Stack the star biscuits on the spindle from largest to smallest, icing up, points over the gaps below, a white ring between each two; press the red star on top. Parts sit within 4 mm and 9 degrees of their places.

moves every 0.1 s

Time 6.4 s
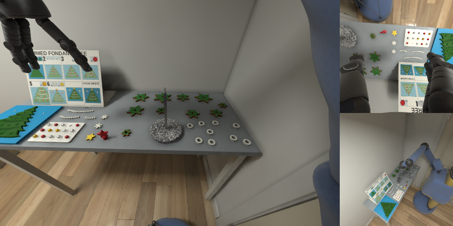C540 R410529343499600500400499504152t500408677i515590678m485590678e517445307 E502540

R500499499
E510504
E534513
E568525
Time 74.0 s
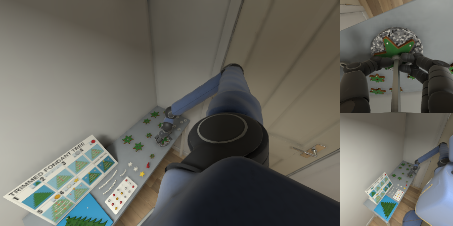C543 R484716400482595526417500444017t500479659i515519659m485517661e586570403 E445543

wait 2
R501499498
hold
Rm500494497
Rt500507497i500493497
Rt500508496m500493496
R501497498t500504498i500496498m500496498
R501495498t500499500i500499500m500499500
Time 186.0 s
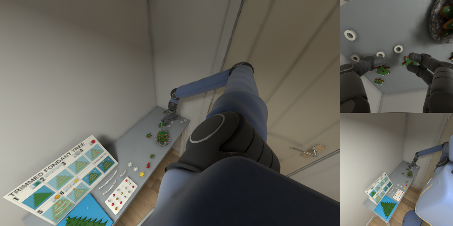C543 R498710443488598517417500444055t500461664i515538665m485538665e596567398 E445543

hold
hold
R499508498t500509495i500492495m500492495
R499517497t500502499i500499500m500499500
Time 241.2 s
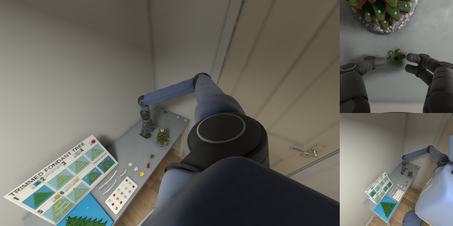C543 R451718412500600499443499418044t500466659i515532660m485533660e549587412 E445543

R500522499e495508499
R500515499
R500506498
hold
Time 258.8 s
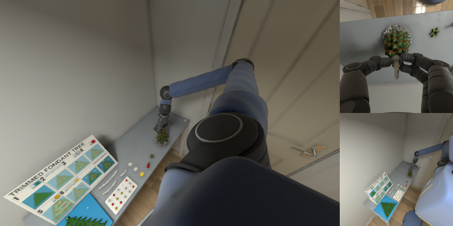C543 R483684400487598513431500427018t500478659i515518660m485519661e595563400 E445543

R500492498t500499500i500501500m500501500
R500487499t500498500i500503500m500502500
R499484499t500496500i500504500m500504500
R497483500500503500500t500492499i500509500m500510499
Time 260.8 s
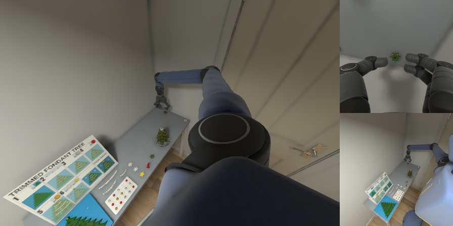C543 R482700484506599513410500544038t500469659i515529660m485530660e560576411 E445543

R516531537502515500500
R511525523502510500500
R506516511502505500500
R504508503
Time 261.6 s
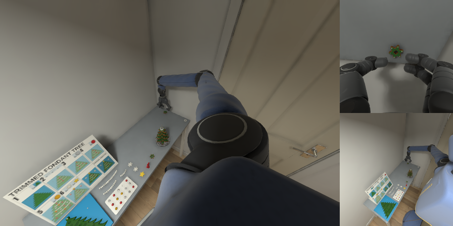C543 R486710493508599514416499555038t500469659i515529660m485530660e553583412 E445543

R501515495e491508500
R501522496500501500500e488513499
R501525499e484516499
R499521500
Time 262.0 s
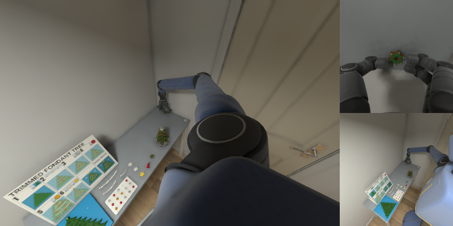C543 R487720492508599513417500555038t500469659i515529660m485530660e550586412 E445543

R500515499
R500506498
hold
R500497498
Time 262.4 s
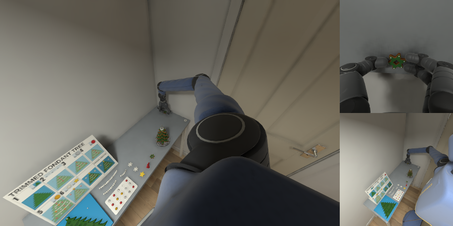C543 R487724492508599514417499555038t500469659i515529660m485530660e548589411 E445543

hold
R500499498
R500502498
R500505499
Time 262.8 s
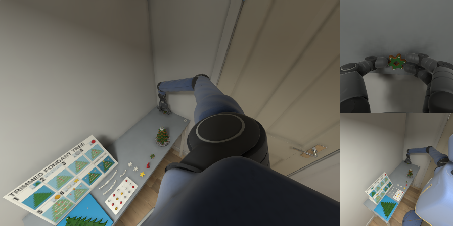C543 R487724492508599514417499555038t500469659i515529660m485530660e548589411 E445543

R500504499
hold
Ri500501502
hold
Rt500506500i500498502m500495500
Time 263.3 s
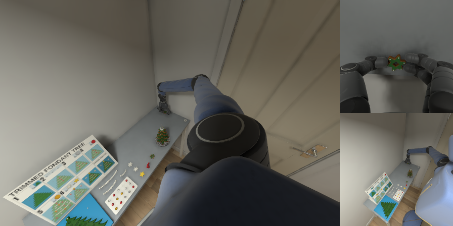C543 R486725493508599514417499555038t500469659i515528659m485529660e547590412 E445543

Rt500513500i500490502m500488500
Ri500490502m500488500
Rt500497500i500489501m500500499
Rt500498498i500502500m500496497
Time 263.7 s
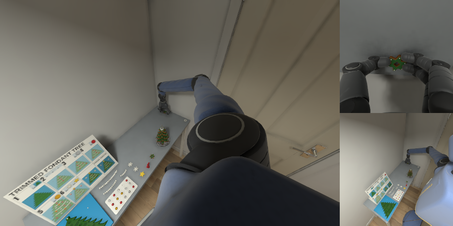C543 R486725493508599514417499555027t500473660i515519660m485526661e548589412 E445543

R501501498t500501497i500503499m500494496
Rt500506497i500503500m500494498
Ri500501500
Rt500507497i500499500m500493498
hold
Rt500506498m500492498
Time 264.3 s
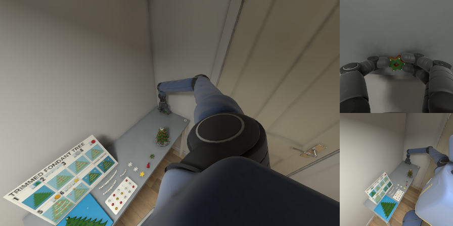C543 R486725493508599514417499555027t500473658i515520658m485525660e548590411 E445543

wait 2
R501499498i500498500
R501498498
hold
R501497498
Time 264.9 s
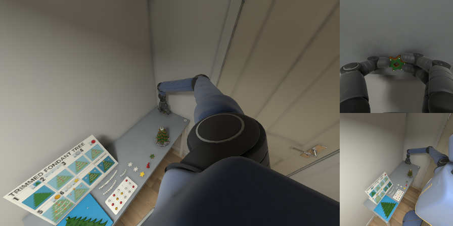C543 R487725492508599514417499555026t500474659i515519659m485525661e548589411 E445543

R501495498
R500494499
R500493499
R500492498
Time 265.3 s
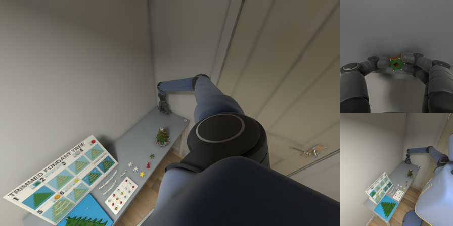C543 R487723492508599514417499555026t500474659i515519659m485525661e548589411 E445543

R500487495500498500500
R500481489500496500500
R500471476500494500500
R500462464500492500500
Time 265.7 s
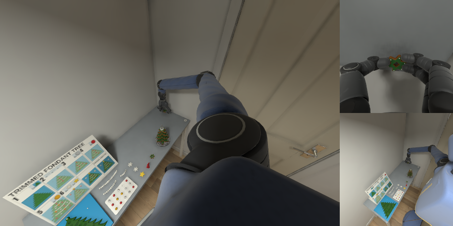C543 R486715485507599515413499550026t500474659i515519659m485525661e555584411 E445543

R499455453500489500500
R499454446499487500500
R498455442499486500500
R498456441499486499500
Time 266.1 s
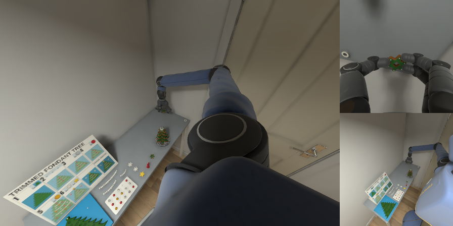C543 R485696464504599517405499532026t500474659i515519659m485525661e572574408 E445543

R498457440498485499500e523480494
R497459440498484500500
R497460439498484500500
R497462438499483499500
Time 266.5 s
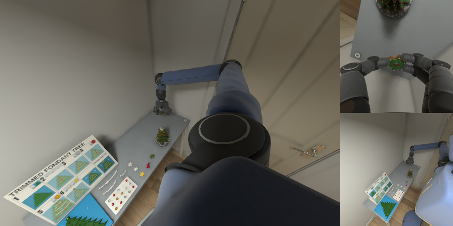C543 R483679439501599517400499509026t500474659i515519659m485525661e583566405 E445543

R497464436499482499500
R497467436498481499500t500505498i500498499
R498474438498481499500
R499482443499482500500
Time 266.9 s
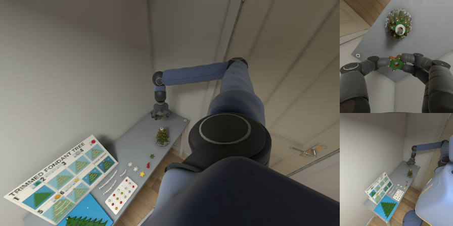C543 R482668416497599517401500485026t500474659i515519659m485525661e588562403 E445543

R500491457499487500500
R500496473498492500500
R500499487498496499500
R500499495
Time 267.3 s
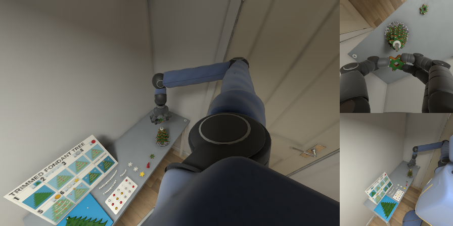C543 R481665404495599515404500471026t500474659i515519658m485525661e589562403 E445543

hold
hold
R503500491497499501500
R505501485494499502500
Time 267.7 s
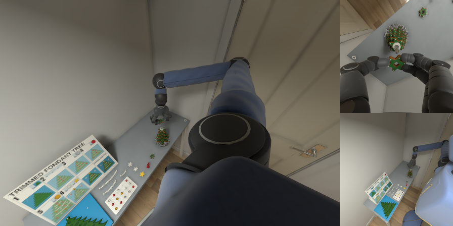C543 R482666402495599513404499471026t500474659i515519658m485525661e590562402 E445543

R505504485494499503500
R504507488495499503500
R502512492
R501515496
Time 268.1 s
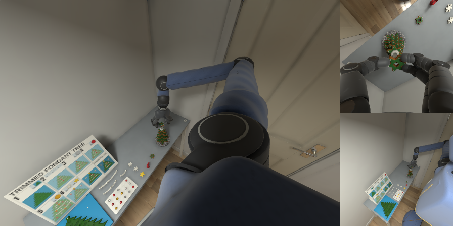C543 R483670398491599506405494470026t500474659i515519658m485525661e594561400 E445543

R500517498
R500516499
R500517498
R500516497t500503499i500501500m500494497
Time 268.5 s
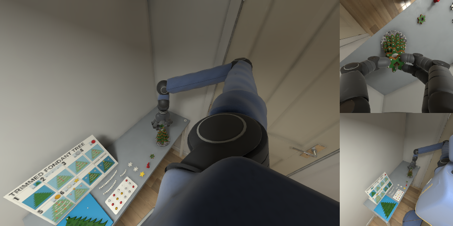C543 R483678398491599506405494470024t500475658i515518658m485525661e593562401 E445543

R501514497
R501510497
R501507497t500504499i500499500m500493497
hold
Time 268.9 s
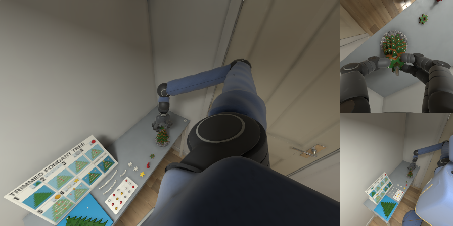C543 R483682398491599506405494470025t500475658i515519658m485525661e592563401 E445543

R500500498
hold
Rt500503499m500495498
R499497500t500501500m500498500
R499494501t500499500i500501500m500501500
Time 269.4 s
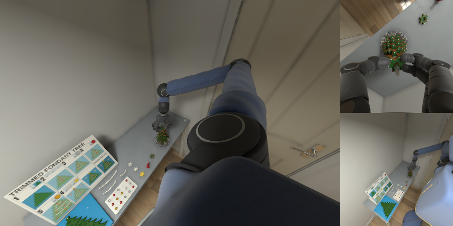C543 R483682398491599506405494470025t500474658i515519658m485525661e592564401 E445543

R499489501t500498500i500502500m500502500
R499484500t500496499i500504500m500504499
R500481500t500496499i500505500m500505499
R500479502t500496500i500508501m500503500
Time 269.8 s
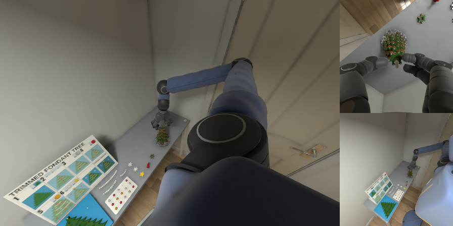C543 R483677399491599506405493470032t500470658i515522658m485528660e593562401 E445543

R502474511t500498500
R507468522500501499500i500505501
R518473534501506499500t500501500i500503501m500500499
R528484543502512500500
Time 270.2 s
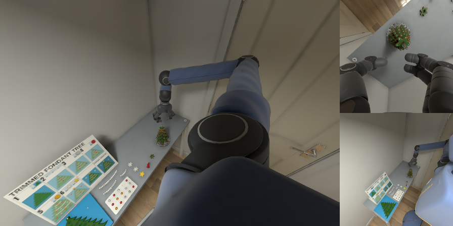C543 R488665410492599508403494476038t500469658i515529660m485530660e598558398 E445543

R537499546503517500500
R541509546504520499500e522491487
R543519543504522498500e517495490
R542524540504522498500e514497492
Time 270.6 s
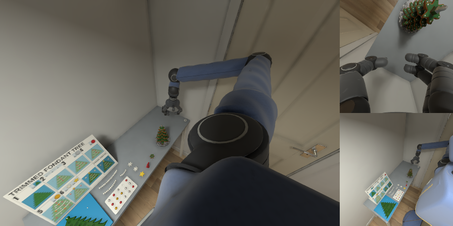C543 R503669428496599513400496501038t500469659i515529660m485530660e606553392 E445543

R543528538504522498500
R542531536504522498500
R541535534504520497500
R541537533504518497500
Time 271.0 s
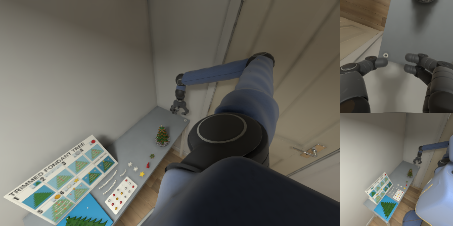C543 R524685446505598517406499534038t500469659i515529660m485530660e609553391 E445543

R539540531503514498500
R538542528502510499500
R532542524502506499500
R526539518
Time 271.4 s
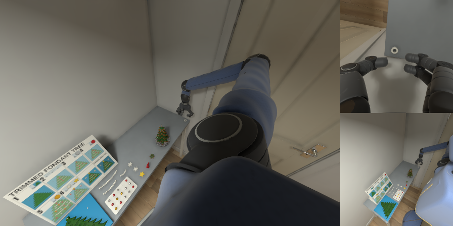C543 R539702458509598518412500547038t500469659i515529660m485530660e606556392 E445543

R516529510
R508518504
R502508500
hold
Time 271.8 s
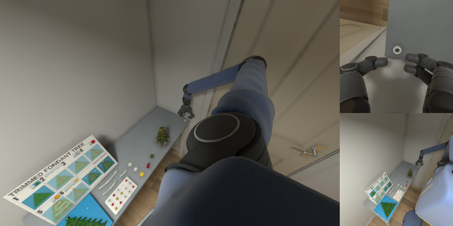C543 R542710460509598519411500546038t500469659i515529660m485530660e604558394 E445543

hold
hold
R499507497t500501500
R498517496t500503500i500499500m500499500
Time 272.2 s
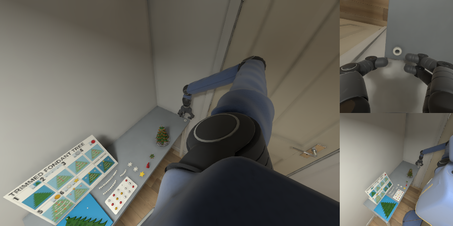C543 R542712460509598519411500546038t500469659i515529660m485530660e603558394 E445543

R499526498t500502500i500498500m500498500
R502530501t500502500
R502525501t500504498i500497499m500497499
R501517499t500500499i500499500m500499500
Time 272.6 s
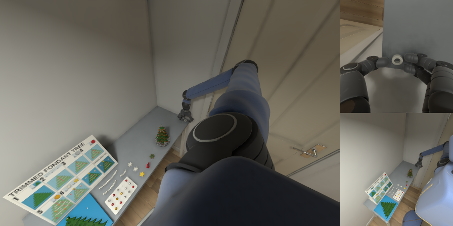C543 R542723460510598518411500546033t500472658i515527660m485528660e599564397 E445543

R501506499t500499500i500500501
R501501498
Rt500499501i500502502
hold
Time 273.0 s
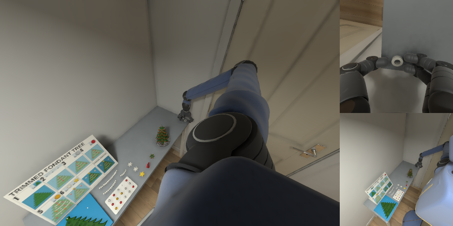C543 R542725461509598519411499546033t500471658i515526659m485527660e598564398 E445543

Rt500504500i500498502m500496500
Rt500512501i500490502m500489501
R501499498t500512500m500489500
R501499498t500502500i500498502m500498500
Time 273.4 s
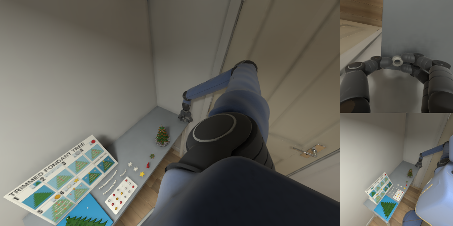C543 R542725461509598519411499546018t500480659i515520659m485520661e598564397 E445543

Rt500498499i500502501m500500499
Rt500500497i500500499m500498497
Rt500504497i500498499m500496498
Rt500504498
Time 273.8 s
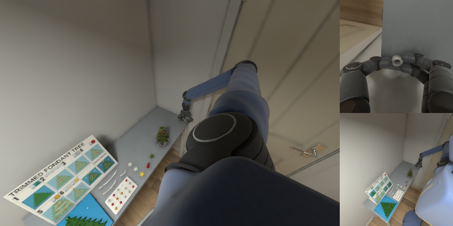C543 R542725461509598519411499546018t500479657i515520658m485519659e598564397 E445543

R501499498500500500500
Rm500497499
Ri500497500
hold
R500498498
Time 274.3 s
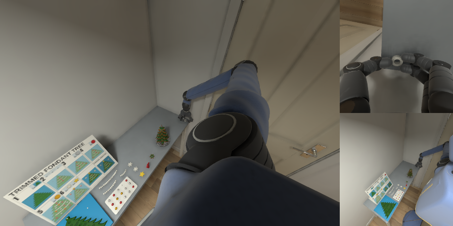C543 R542725461509598519411499546017t500480657i515520658m485519659e598564397 E445543

R500497498
R500495498
R500492498
R498488497500497500500t500503499
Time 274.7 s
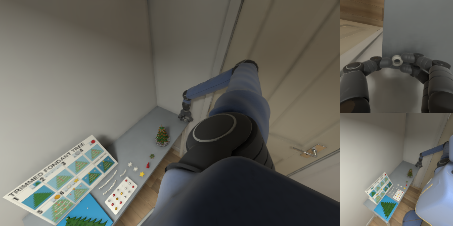C543 R542723460509598519411499546017t500480657i515520659m485519659e599564397 E445543

R494482493500494500500t500502500i500498499m500497499
R486472484500489500500
R477463475500484500500
R469457468500479500500t500503499
